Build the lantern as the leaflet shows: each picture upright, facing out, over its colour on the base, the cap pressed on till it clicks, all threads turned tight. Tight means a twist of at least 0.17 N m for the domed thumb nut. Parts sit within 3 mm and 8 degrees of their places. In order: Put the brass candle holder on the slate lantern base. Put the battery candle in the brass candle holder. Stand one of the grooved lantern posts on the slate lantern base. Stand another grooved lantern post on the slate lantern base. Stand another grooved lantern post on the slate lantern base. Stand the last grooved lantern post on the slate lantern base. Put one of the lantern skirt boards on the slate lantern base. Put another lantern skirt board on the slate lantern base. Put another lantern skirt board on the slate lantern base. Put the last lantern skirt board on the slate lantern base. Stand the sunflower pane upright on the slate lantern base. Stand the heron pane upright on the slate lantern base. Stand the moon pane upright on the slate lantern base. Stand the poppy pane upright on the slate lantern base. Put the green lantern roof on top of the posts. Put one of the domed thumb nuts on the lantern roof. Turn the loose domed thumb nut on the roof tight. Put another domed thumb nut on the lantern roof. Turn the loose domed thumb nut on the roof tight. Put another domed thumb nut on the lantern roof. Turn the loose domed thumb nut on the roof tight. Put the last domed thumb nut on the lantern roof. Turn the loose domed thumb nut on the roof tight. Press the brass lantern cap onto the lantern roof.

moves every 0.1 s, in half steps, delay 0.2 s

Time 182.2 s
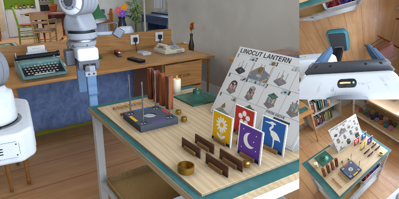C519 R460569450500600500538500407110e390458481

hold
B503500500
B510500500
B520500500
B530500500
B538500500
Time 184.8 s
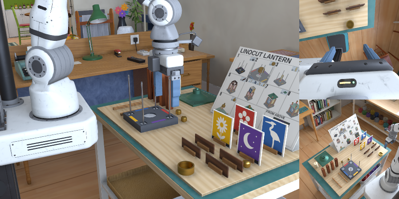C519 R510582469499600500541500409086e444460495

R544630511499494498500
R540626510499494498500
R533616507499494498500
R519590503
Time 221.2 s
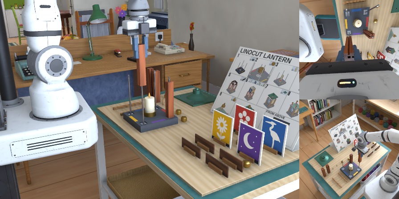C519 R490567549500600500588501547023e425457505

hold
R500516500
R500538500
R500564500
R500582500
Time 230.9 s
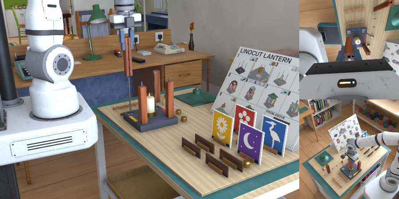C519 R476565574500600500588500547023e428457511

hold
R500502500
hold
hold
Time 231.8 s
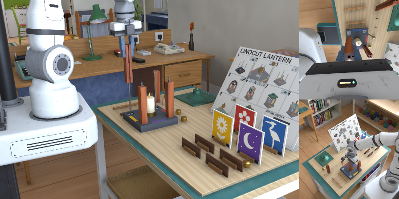C519 R476572574500600501588500547023e431458514

R500596500
R500592500
R500584500
R500564500
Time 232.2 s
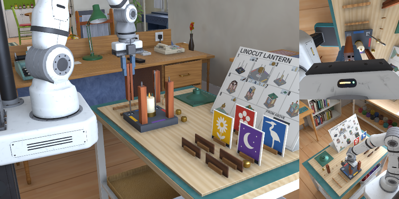C519 R476591574500600500588500547023e439460525

R500544500
R500526500
R500518500
R500508500
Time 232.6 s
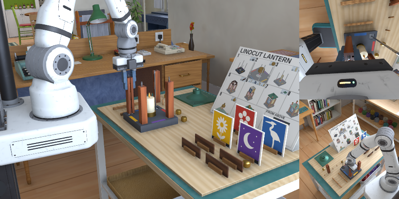C519 R476604574500600501588500547023e447465535

hold
hold
R500502500500500500511
hold
hold
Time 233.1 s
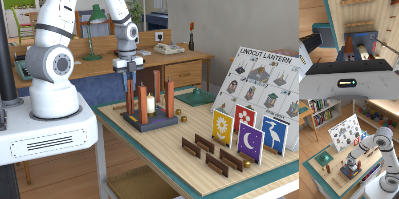C519 R476605574500600501588500547023e448466536

hold
hold
hold
hold
hold
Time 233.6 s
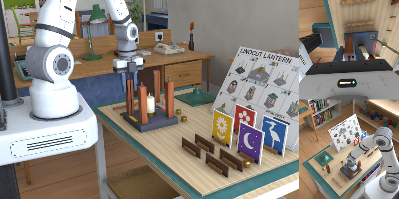C519 R476605574500600501588500547034e448466537

R500480500
R500454500
R500422500
R503402503500500500505
R517404531
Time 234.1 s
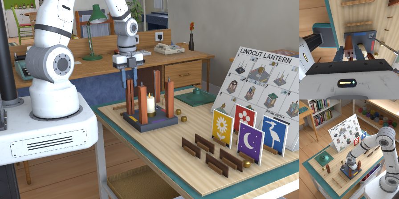C519 R476599574500600501588500547034e446464533

R532420562
R548460593
R559494608
R560512614500498500500
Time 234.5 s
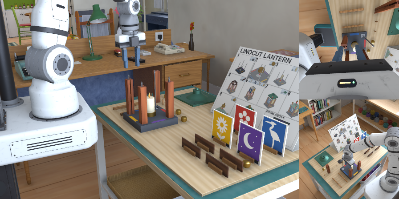C519 R482581585500600501588500547039e441461528

R561514616500498500500
R558514615
R560518612
R552534598500498500500
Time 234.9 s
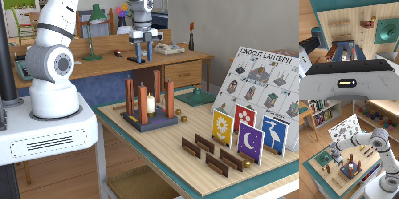C519 R493583606500600500588500548039e449468542

R540550578
R523554547
R512546522
R504526505
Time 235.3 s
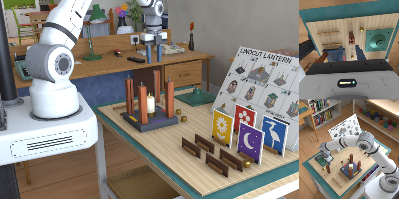C519 R503591625499600499587501549039e459481558

hold
hold
hold
R499518498
R501538496
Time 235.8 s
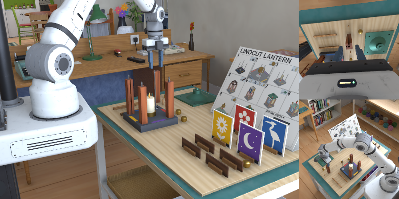C519 R504595626499600500587501549039e462485562

R501554498
R502556499
R500554500
R499544498
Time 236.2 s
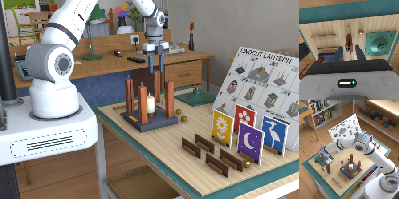C519 R504602626499600500587501549039e463487563

R499526498
hold
hold
R498498501500500500473
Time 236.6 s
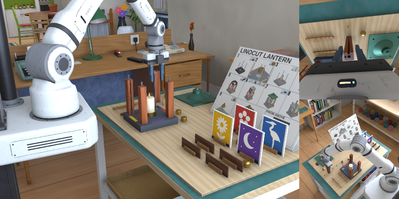C519 R504611625499600500587501549039e465491567

hold
hold
hold
hold
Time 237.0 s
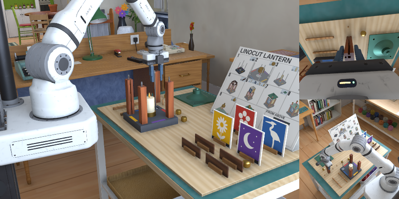C519 R504611625499600500587501549028e465491567

hold
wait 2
R500480500
R500454500
R500422494500494500500
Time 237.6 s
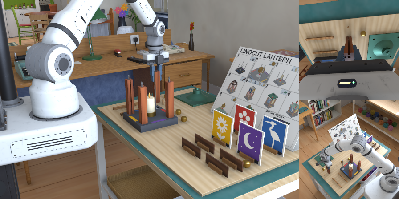C519 R504611625499600500587501549023e465491567

R498402486500484500500
R498394469500464500500
R497400453500446500500
R497412443500434500500
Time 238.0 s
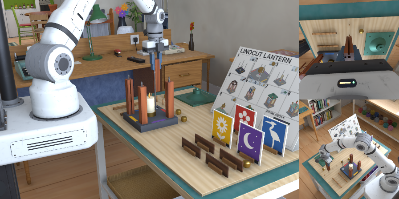C519 R504594624500600500583500556023e462485561

R498426438500430500500
R498434438500428500500
R498434440500428500500
R496432439498430501500
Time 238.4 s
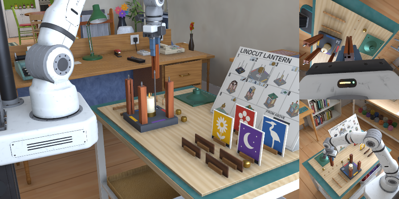C519 R503577612500600500549500587023e456473548

R496434439498430499500
R496434439500428500500
R496440441500428500500
R497460445500434500500
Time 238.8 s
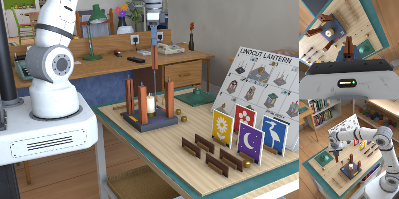C519 R502562598500600500494500600023e448465533

R497488451500442500500
R500516469500462500500
R500532485498482501500
R499526496498494501500
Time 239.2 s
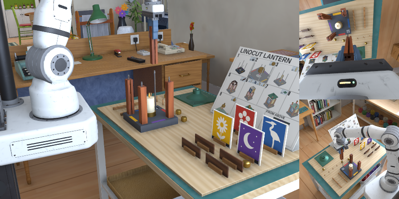C519 R502557589499600500457500590023e444462526

hold
hold
R500498500
R501502502
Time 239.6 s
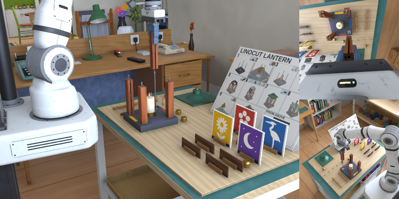C519 R502561588499600499453500588023e445462527

R500508500
R500516500
R500520500
R500520500
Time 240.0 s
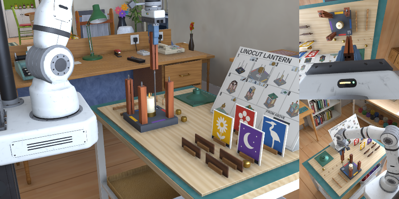C519 R502562588499600499453500588023e445462527

R500518500
R500514500
R500510500
hold
